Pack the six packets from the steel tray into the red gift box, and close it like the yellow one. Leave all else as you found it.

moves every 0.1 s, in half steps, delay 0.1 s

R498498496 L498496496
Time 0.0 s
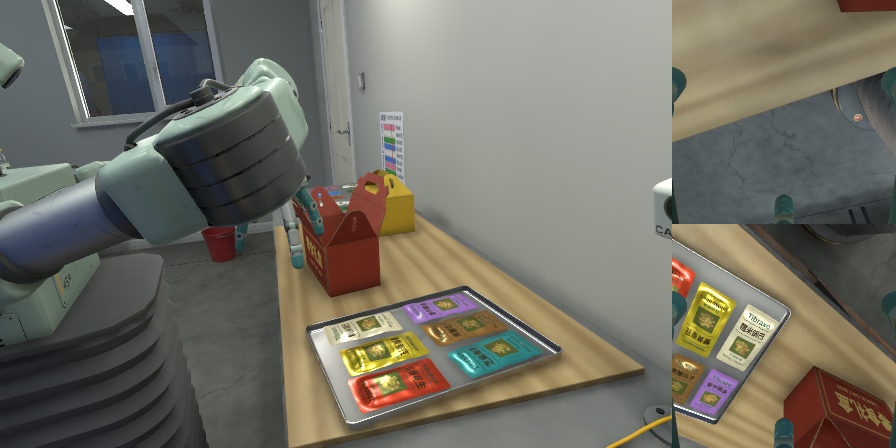C518 R472558391500600500466500594142t500418647i571541647m429541647e476513322 L451579502500600500534500406142t500582647i571459647m429459647e381524515

R498494496 L498492498
R498484496e500488502 L498482498e508486498
R498468498e500472502 L498468498e508472498
R498450498e500456502 L500450496e508456498
R498436498e498442504 L498436496e508444498
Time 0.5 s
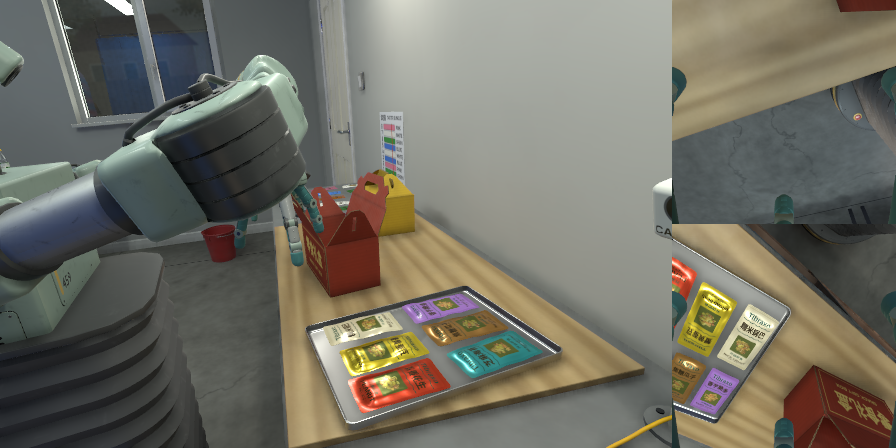C518 R472556391500600500466500594142t500418647i571541647m429541647e476511322 L451577502500600500534500406142t500582647i571459647m429459647e381522515

R498434496e498440502 L498432496e508440498
R498436496e500442502 L498436496e508442498
R500442496e502446502 L498440496e508444498
R500440498e502444502 L500438498e508442498
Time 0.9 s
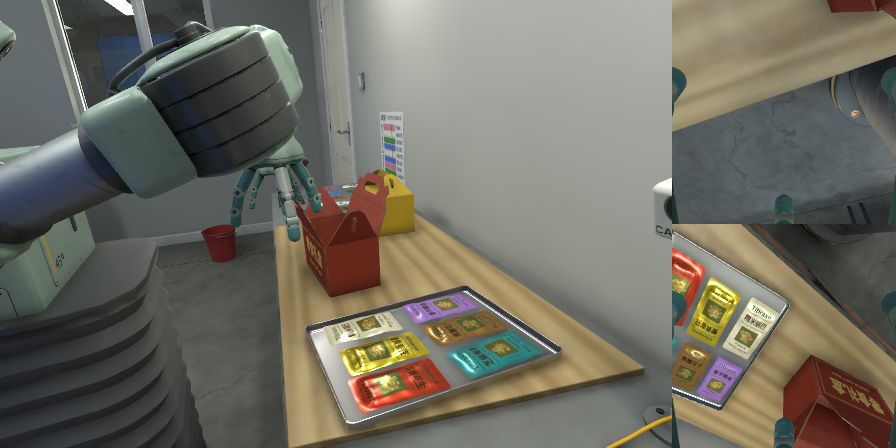C518 R472546391500600500466500594142t500418647i571541647m429541647e475502322 L451567502500600500534500406142t500582647i571459647m429459647e381513515

R500438498e500442502 L500436498e508440498
R498440498e500444502 L500438498e508442498
R498444496e500446502 L498442496e508446498
R498446496e502450502 L498446496e506448498
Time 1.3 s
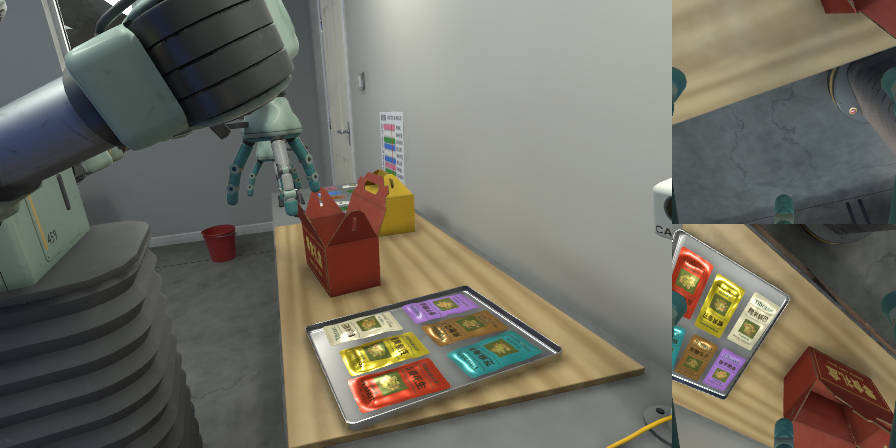C518 R472536391500600500466500594142t500418647i571541647m429541647e475492322 L451558502500600500534500406142t500582647i571459647m429459647e382503515

R498444496e502448502 L498444496e506448498
R498446496e502448502 L498446498e508448498
R498454496e504454502 L498452498e508452500
R498468496e504468502 L498466496e508464500
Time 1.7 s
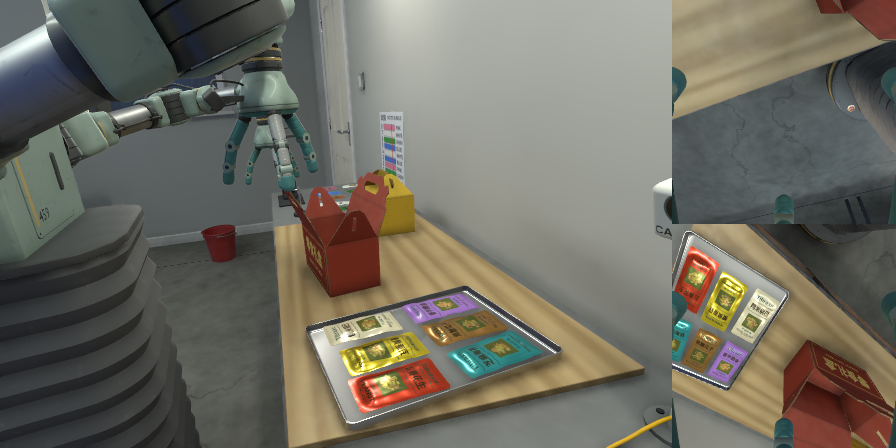C518 R472528391500600500466500594142t500418647i571541647m429541647e475483322 L451549502500600500534500406142t500582647i571459647m429459647e381494515

Re504486502 L498482496
hold
hold
hold
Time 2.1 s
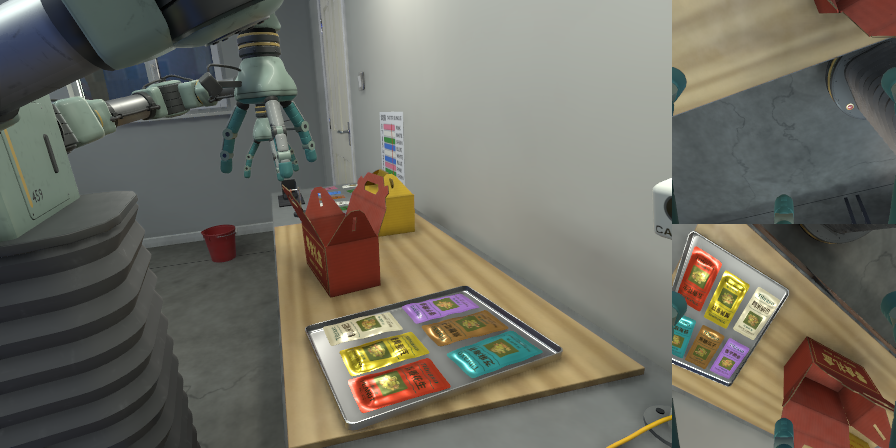C518 R472524391500600500466500594142t500418647i571541647m429541647e476479322 L451546502500600500534500406142t500582647i571459647m429459647e381490515

hold
hold
R497498484 L499492488500496500500
R496500470500502500500 L503490478500490500500
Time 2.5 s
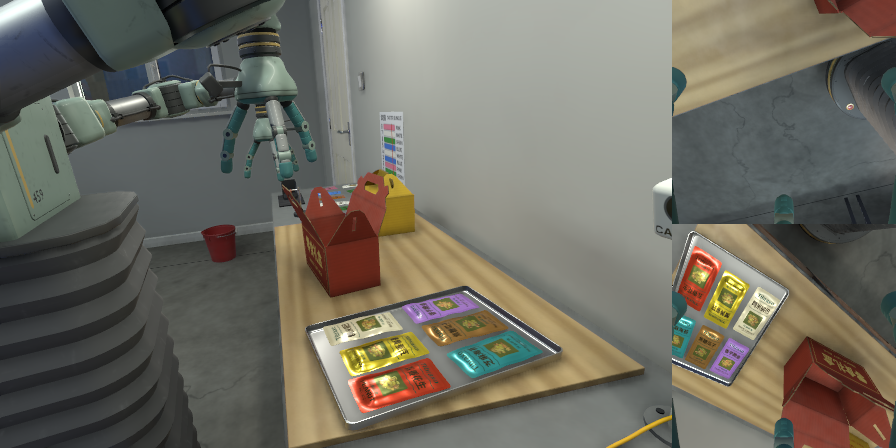C518 R472524391500600500466500594142t500418647i571541647m429541647e476480322 L451546502500600500534500406142t500582647i571459647m429459647e381490515

R495504440500506500500 L508486458500480500500
R493508412500508500500 L511482439500472500500
R492512384500510500500 L514478421500462500500
R491516366500510500500 L515476409498456500500
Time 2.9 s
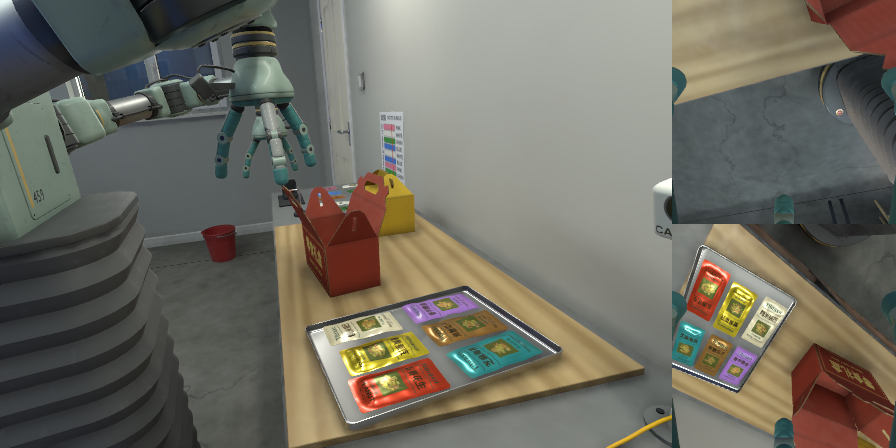C518 R472525382500600500469500595142t500418647i571541647m429541647e475481315 L453544496500600500544500410142t500582647i571459647m429459647e384490514

R490516358500512500500 L517474403498452500500
R490518356500512500500 L517476403496452502500
R490516356500512500500 L519478405496452502500
R488516356500512500500 L519480405494452502500
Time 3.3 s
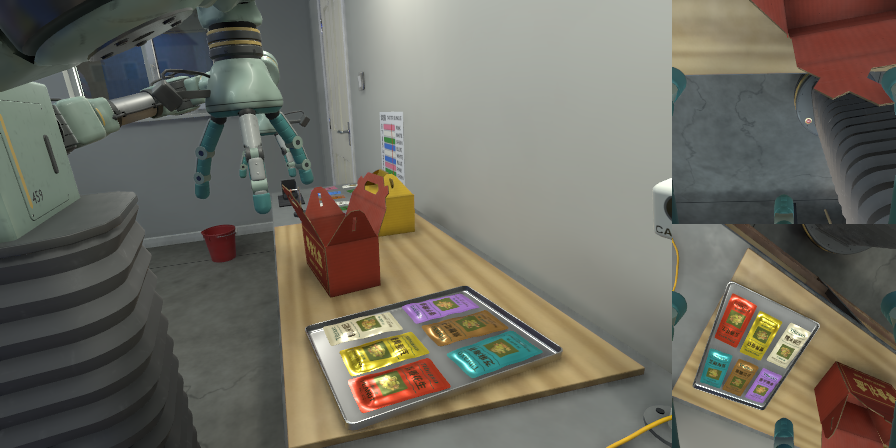C518 R471528359500600500475500597142t500418647i571541647m429541647e470485294 L456540481500600498566499425142t500582647i571459647m429459647e390489511

R488516356500512500500 L517482405494452500500
R488516358500512500500 L517482407492452500500
R488516358498512500500 L515484411492454500500
R488516358498512500500 L514486419492458502500
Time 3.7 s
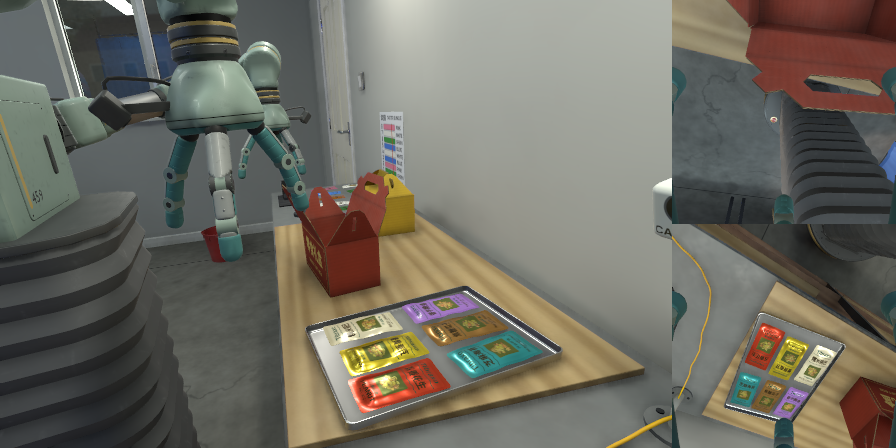C518 R469531336500600501482499598142t500418647i571541647m429541647e458489271 L459538466500600495583497445142t500582647i571459647m429459647e399489507

R488516358498512500500 L509490437494468502500
R488516358498512500500 L506492458496474500500
R488518360500512500500 L503496478498466502500
R486516363500512500500 L499496490498450502500
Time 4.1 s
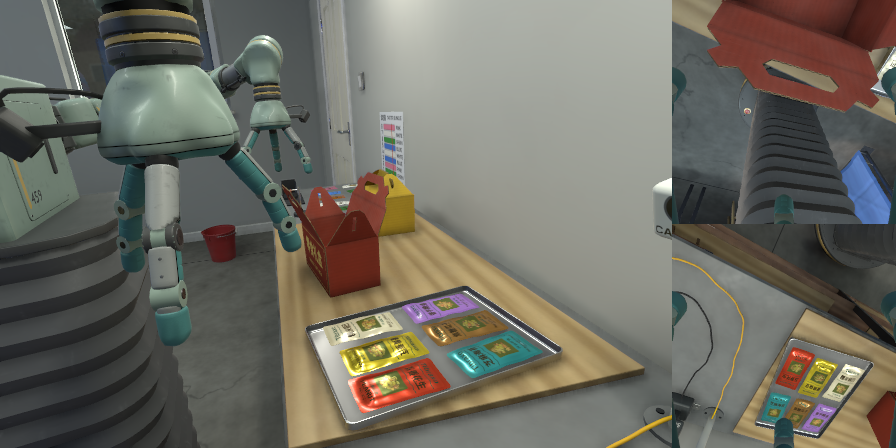C518 R468534313500600501488499599142t500418647i571541647m429541647e441495254 L461537456500600492592497462142t500582647i571459647m429459647e405490503

R487516369498512500500 L498498498498426506500
R487514381498510500500 L496498502498406508500
R491510406498508500500 L498498502499390510500
R492506436 L498498502499384510500
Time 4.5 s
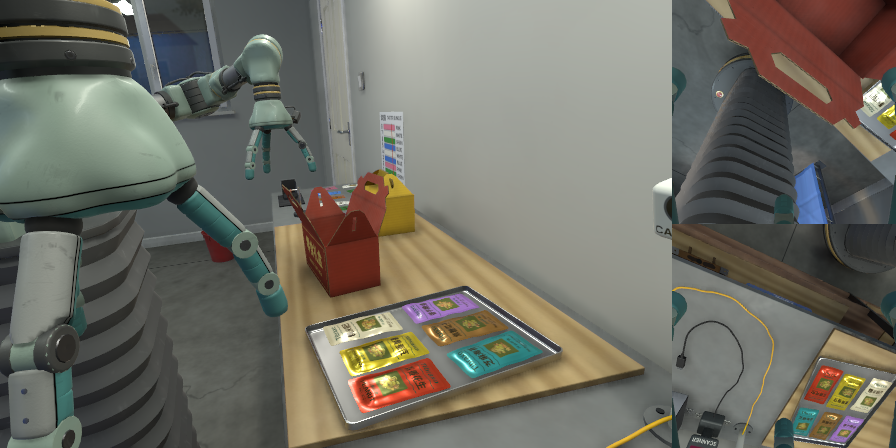C518 R467538292500600501494499600142t500418647i571541647m429541647e424503244 L461537455500600492600500502142t500582647i571459647m429459647e406492502

R496502464498504500500 L498498502501382510500e512528495
L496498502501382510500
L496498502501380510500
R496496500 L496498500499380510500
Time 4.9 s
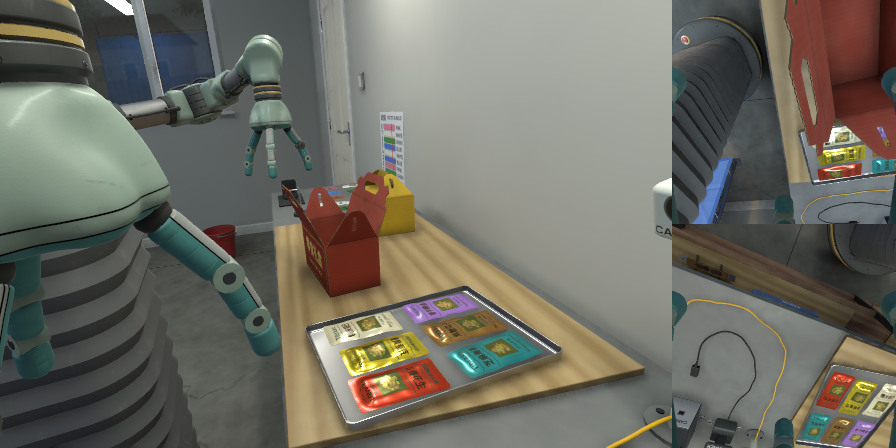C518 R466538286500600500496499600142t500418647i571541647m429541647e418505242 L461537455500600492578505562142t500582647i571459647m429459647e407496502

L496498500499380510500
L496498500499384510500
L496498500500398508500
L496498500500416508500
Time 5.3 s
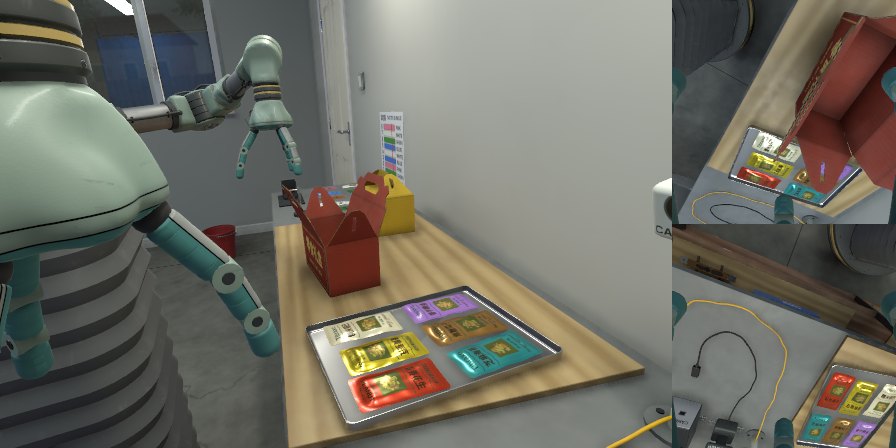C518 R466538286500600500497500600142t500418647i571541647m429541647e418505242 L461537455500600491524509597142t500582647i571459647m429459647e408500501

L496498502500446504500
hold
hold
L496496502500496500500
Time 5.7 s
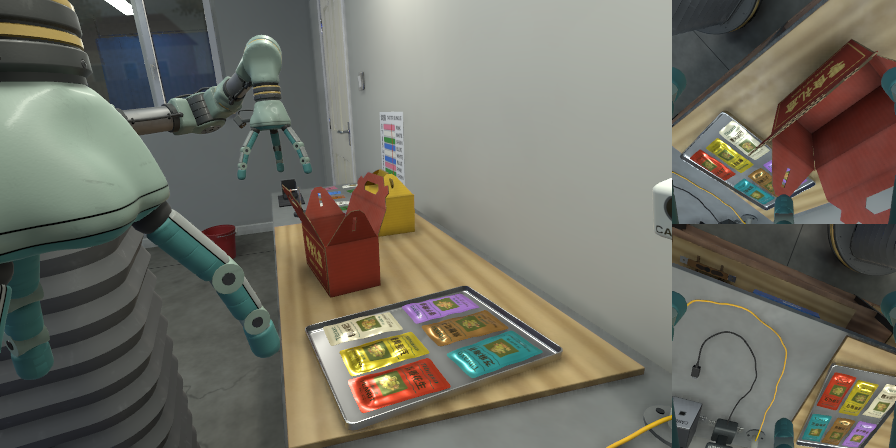C518 R466538286500600500497500600142t500418647i571541647m429541647e418505242 L461537455500600491494509599142t500582647i571459647m429459647e409502501

hold
hold
L498498500
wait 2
R496494502 L494498502
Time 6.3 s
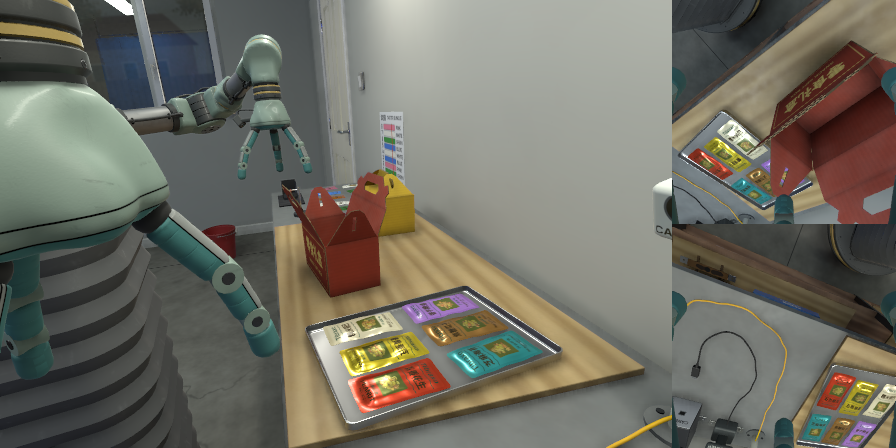C518 R466538286500600500497500600142t500418647i571541647m429541647e418505242 L461536455500600492493508599142t500582647i571459647m429459647e409502501

L494496502
hold
R496494502
hold
R496496502
hold
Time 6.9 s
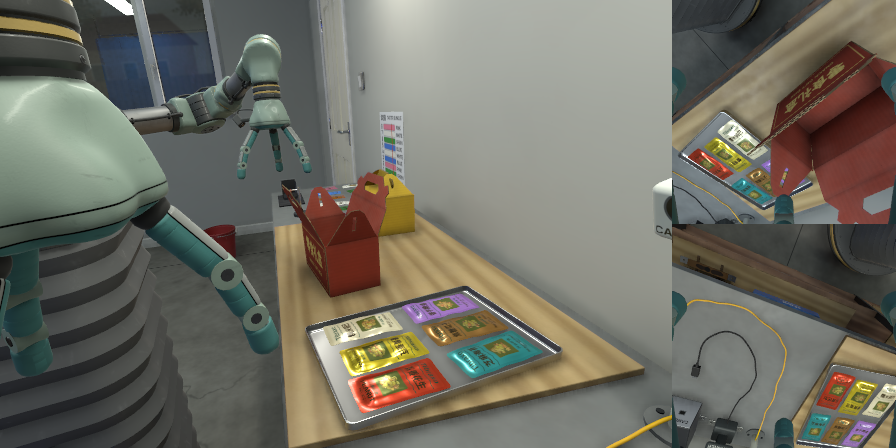C518 R466538286500600500497500600142t500418647i571541647m429541647e418505242 L461536455500600492493508599142t500582647i571459647m429459647e409502501

B502502503
B510509513
B521519527
B532529540
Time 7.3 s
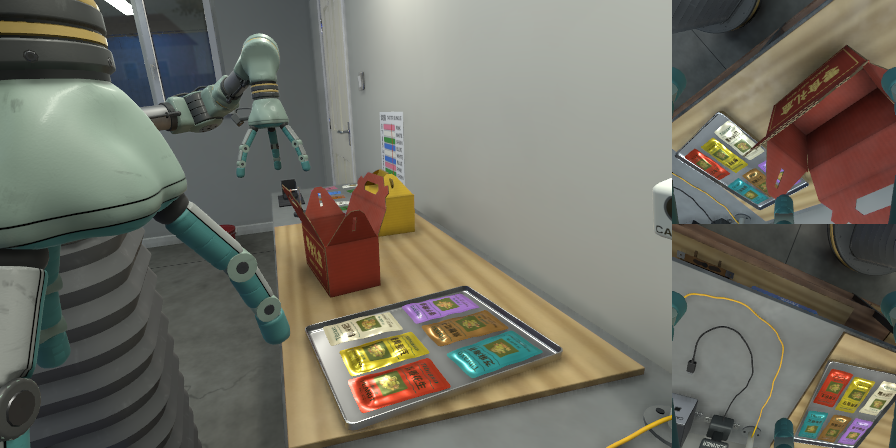C518 R469538290500600501494499600142t500418647i571541647m429541647e421505244 L460535459501600492490508599142t500582647i571459647m429459647e408502504

B538535548
B541538552
B540537551
B534532544
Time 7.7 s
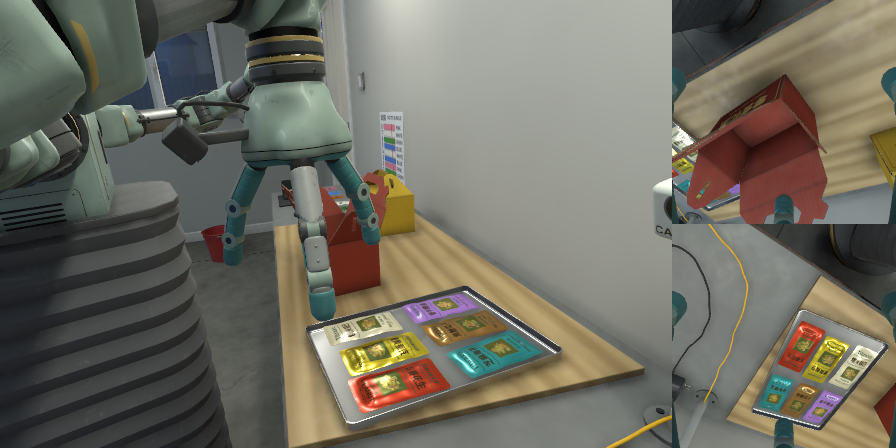C518 R492538331499600500479500598142t500418647i571541647m429541647e449505273 L458537497501600491476509597142t500582647i571459647m429459647e398502528

B525523532
B513512518
hold
hold
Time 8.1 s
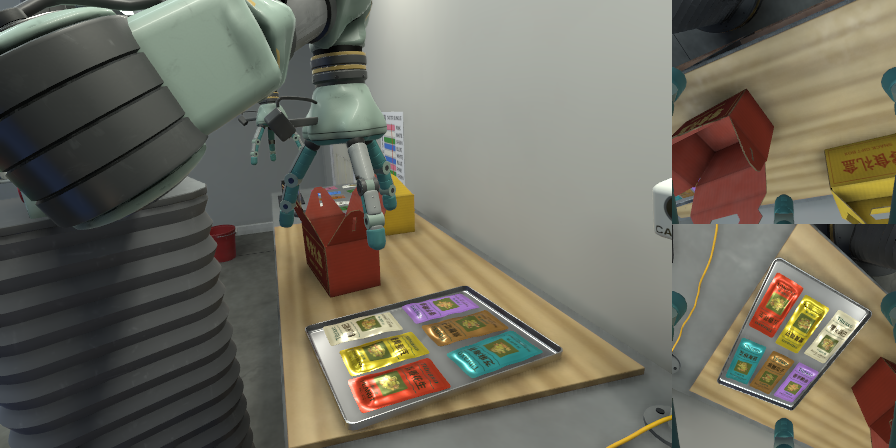C518 R499537353500600499471501596142t500418647i571541647m429541647e463506295 L452537516503600491468509594142t500582647i571459647m429459647e390502545

hold
hold
hold
hold
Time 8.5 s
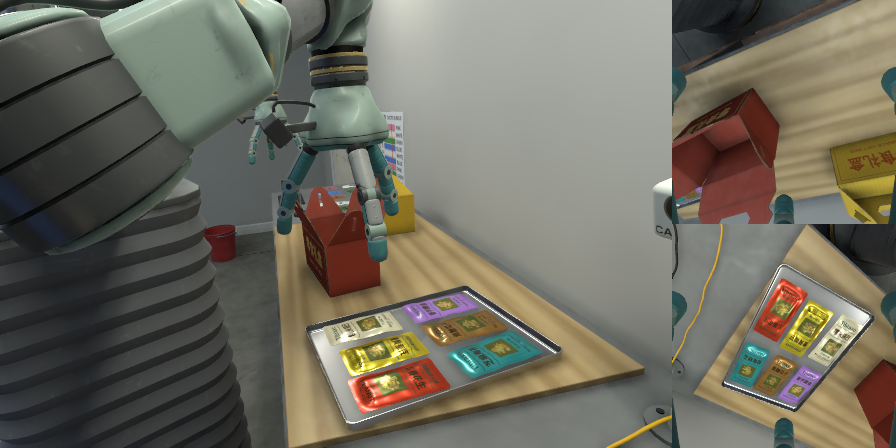C518 R500538349500600501472499596142t500418647i571541647m429541647e464505295 L452536511502600492468508595142t500582647i571459647m429459647e390502544

hold
hold
hold
hold
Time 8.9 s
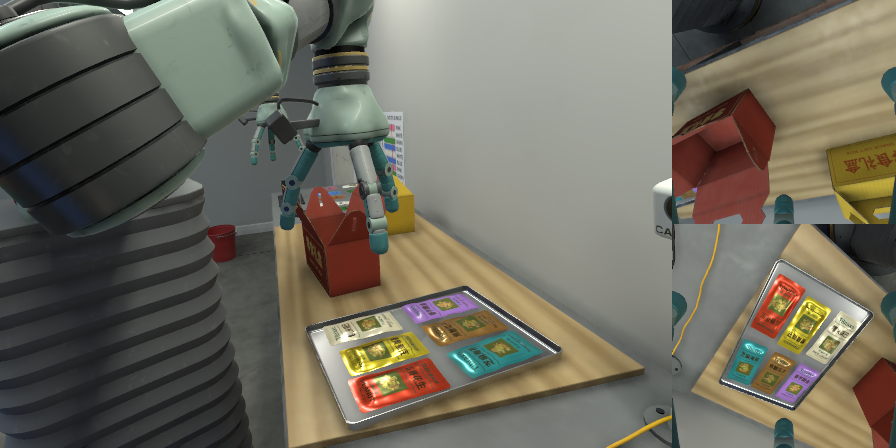C518 R500538351500600500472500596142t500418647i571541647m429541647e464505296 L452536514502600492468509594142t500582647i571459647m429459647e390502545

hold
hold
hold
R499506510t500504500i497498500m503498500
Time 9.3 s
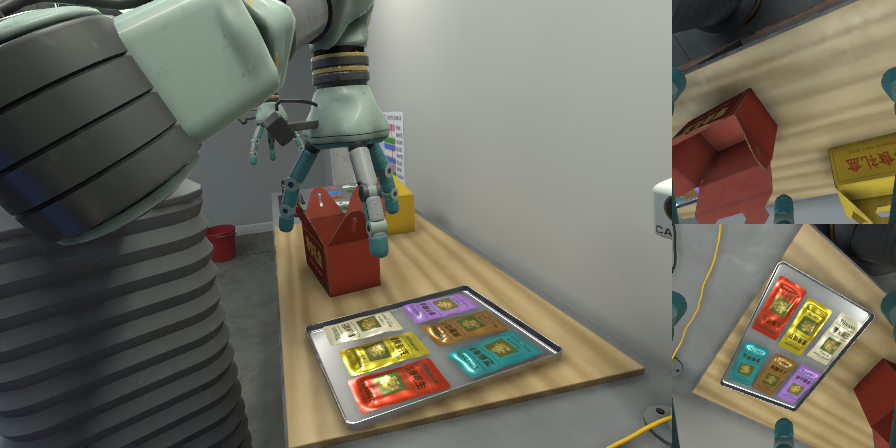C518 R500538350500600500472500596142t500418647i571541647m429541647e464505296 L452536513502600492468508594142t500582647i571459647m429459647e390502544

R501520518t500512500i490494500m510494500
R506546536498500498500t500512500i490494500m510494500
R511570555496498498500t500509499i491495499m509495499
R514592573496498498500t500506500i491495500m509495500
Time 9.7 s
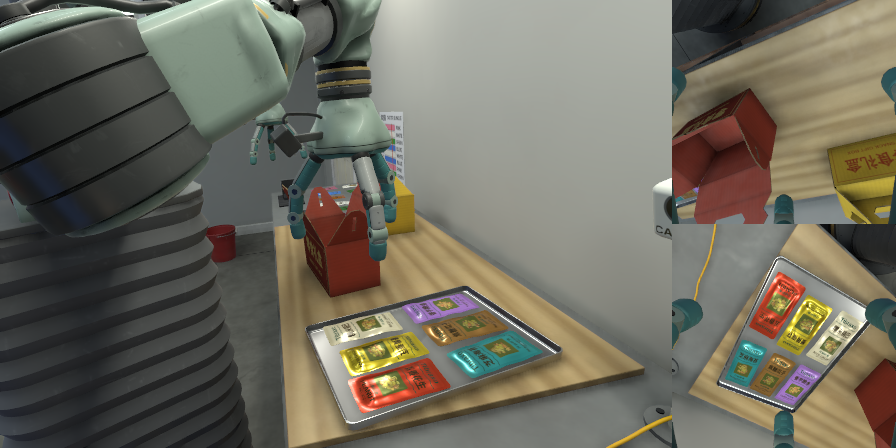C518 R501543354500600499472501596124t500430647i561535647m439535647e466505296 L452536513503600492468508594142t500582647i571459647m429459647e390502545

R517604585496498498500t500505500i490495500m510495500
R517610589496498498500t500505500i490494500m510494500
R517614591496498498500t500507500i490494500m510494500
R517616589496498498500t500508500i490494500m510494500
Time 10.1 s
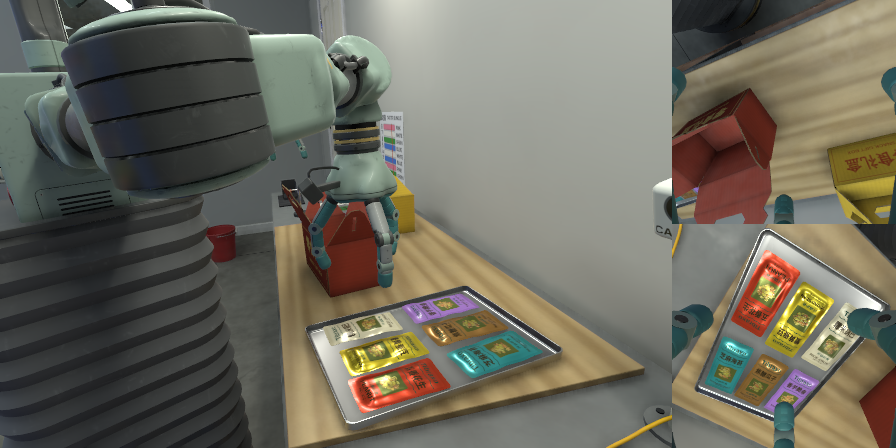C518 R504559367501600496470504595102t500437647i549528647m451528647e474504303 L452536513502600492468508594142t500582647i571459647m429459647e390502545

R517618585498498496500t500508500i496498500m504498500
R514618569498498496500t500508500i496498500m504498500e564522579
R509612554t500508500
R504592532t500499500i496497500m504497500
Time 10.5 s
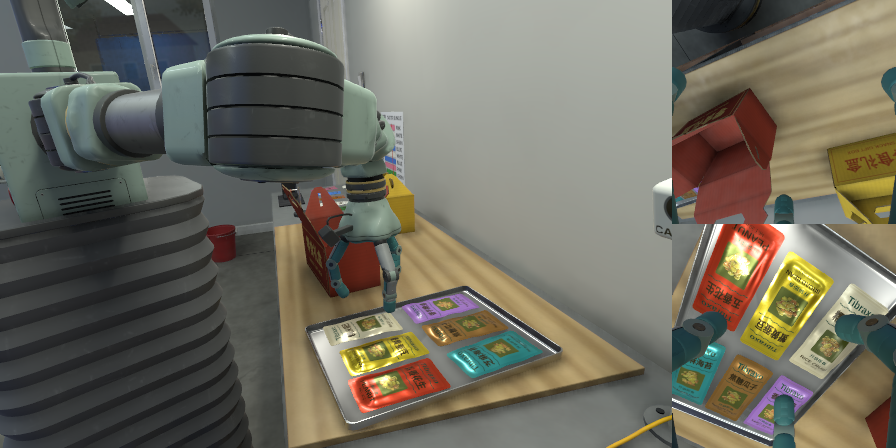C518 R508579380502600493469507595084t500447647i542525647m458525647e486506316 L452536513502600492468508594142t500582647i571459647m429459647e390502545

R499566516t500512499i480488496m520488496
R496538506t500503500i497498500m503498500
Rt500517497i486492496m514492496
Rt500498500i510506501m490506501
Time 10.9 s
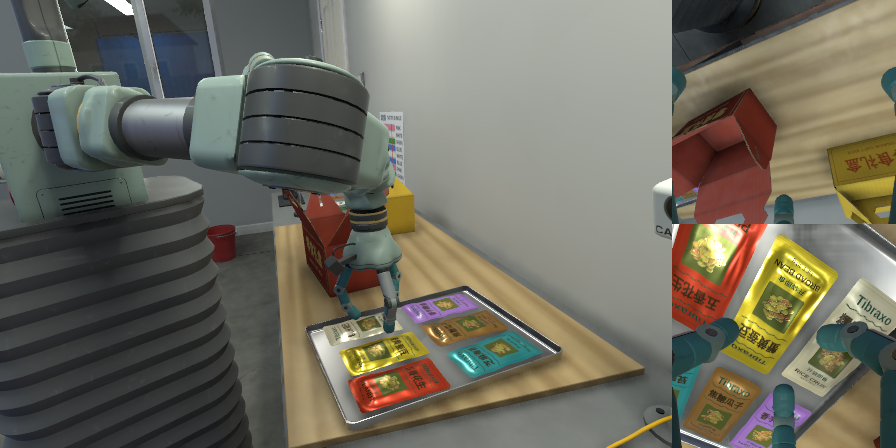C518 R508590383502600493469507595063t500455646i532518646m468518646e490509321 L452536513502600492468508594142t500582647i571459647m429459647e390502545

R498498500
hold
hold
R498508500
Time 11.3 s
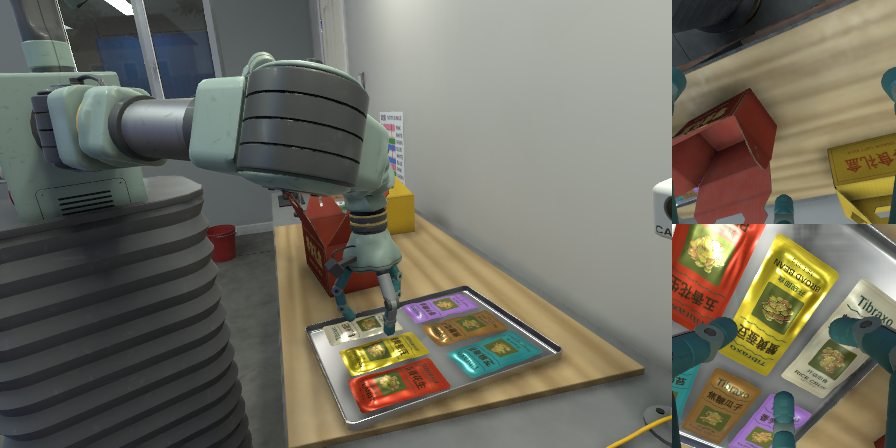C518 R508590383502600494469507595076t500454646i539523646m460523646e490510321 L452536513502600492468508594142t500582647i571459647m429459647e390502545

R498524500
R500548500
R500562498
R500560498
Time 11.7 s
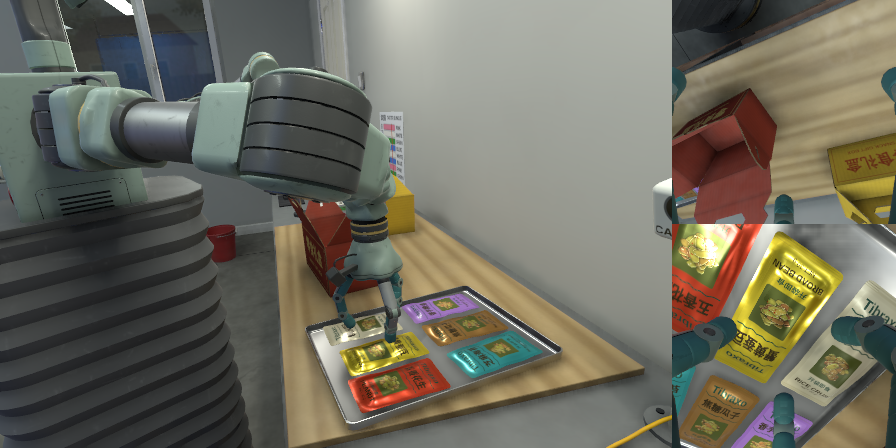C518 R508595383502600494469507595077t500453646i540523646m460523646e490511322 L452536513502600492468508594142t500582647i571459647m429459647e390502545

R498548498
R498532500
R496522500500500500500
R496512500
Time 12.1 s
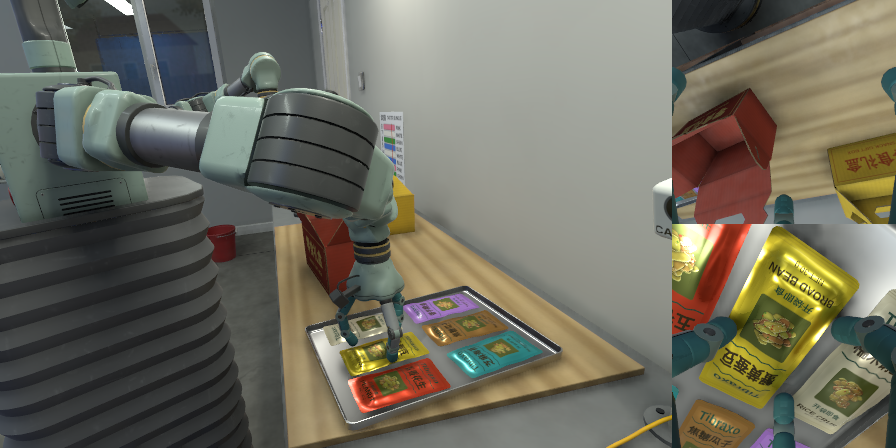C518 R509603382502600494469507595077t500453646i540523646m460523646e491515324 L452536513502600492468508594142t500582647i571459647m429459647e390502545

hold
R498504500
hold
Ri500501501
Rm500501501
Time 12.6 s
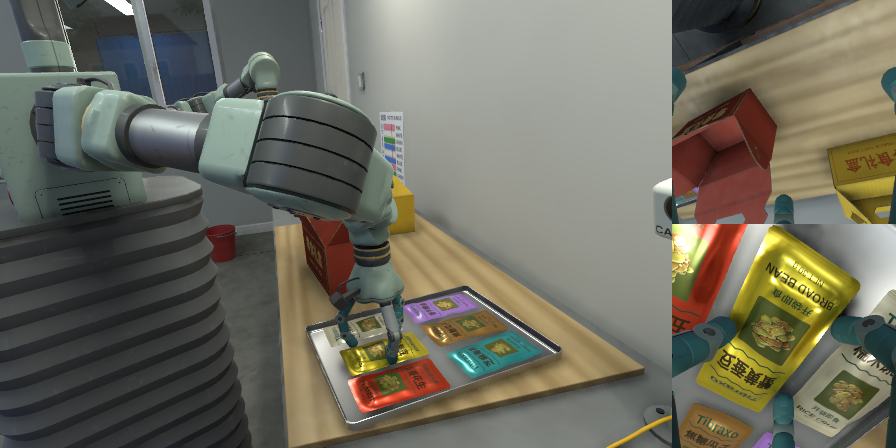C518 R509604383502600494469506595077t500453646i541523646m460523646e491515324 L452536513503600492468509594142t500582647i571459647m429459647e390502545

Rt500508500i492497501m507496501
R498500498t500512500i489495500m511495500
R496500498t500512500i489495500m511495500
Rt500512500i489494500m511494500
Rt500512500i490494500m510494500
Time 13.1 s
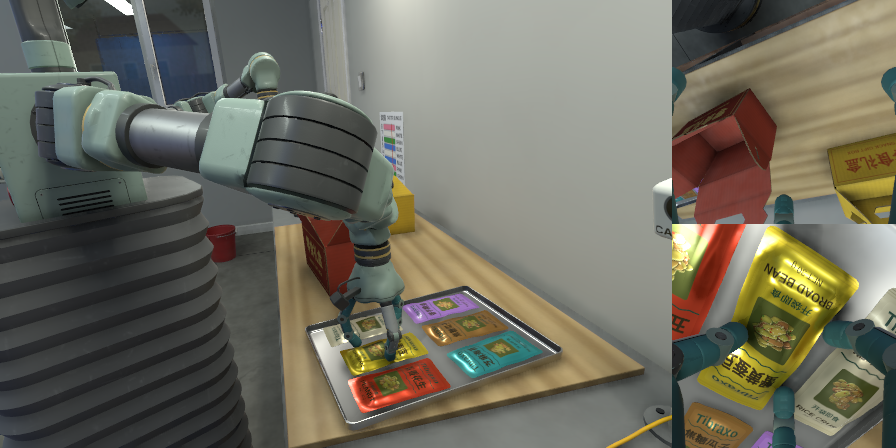C518 R509604383502600494469506595059t500463647i533520646m468519646e491515324 L452536513503600492468509594142t500582647i571459647m429459647e390502545

R498498498t500512500i490494500m510494500
Rt500513500i490494500m510494500
Rt500514499i490493500m511493500
Rt500500499i489493500m511492500
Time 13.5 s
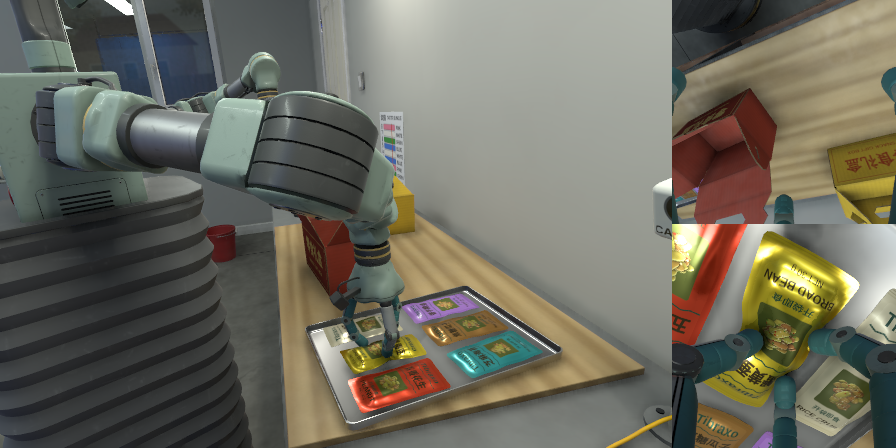C518 R509604383502600494469507595037t500475648i523515647m478514647e491515324 L452536513502600492468508594142t500582647i571459647m429459647e390502545

Ri488492499m511492499
Rt500509497i495496497m505496497
Rt500516496i494495495m507495495
Rt500518495i492494493m509494493
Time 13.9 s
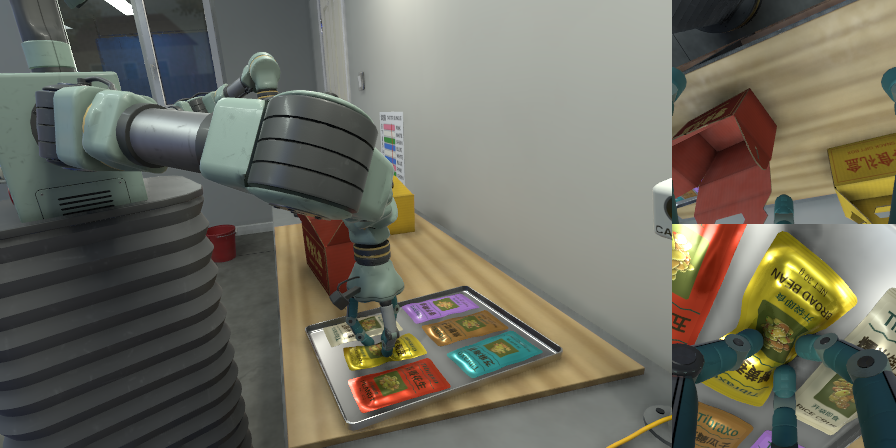C518 R509604383502600494469507595024t500475648i515510648m486509648e491515324 L452536513503600492468509594142t500582647i571459647m429459647e390502545

hold
Rt500510496
hold
Ri496496498
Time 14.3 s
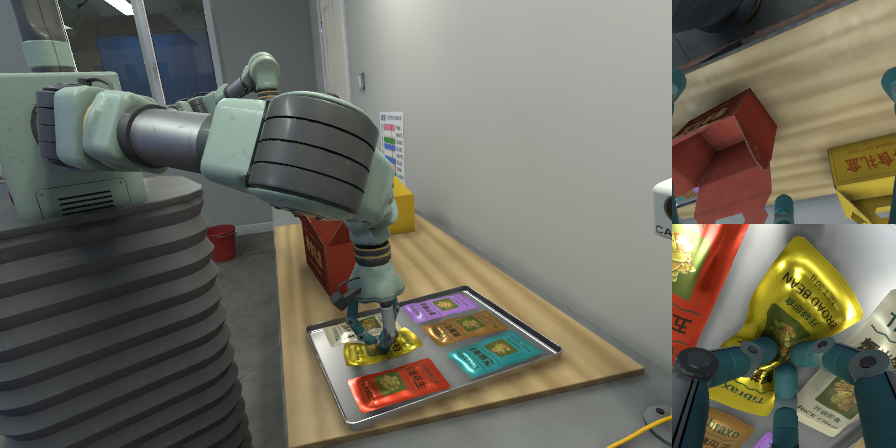C518 R509604383502600493469507595010t500486646i510508643m491507644e491515324 L452536513502600492468508594142t500582647i571459647m429459647e390502545

hold
Rt500507497
Rt500507497
hold
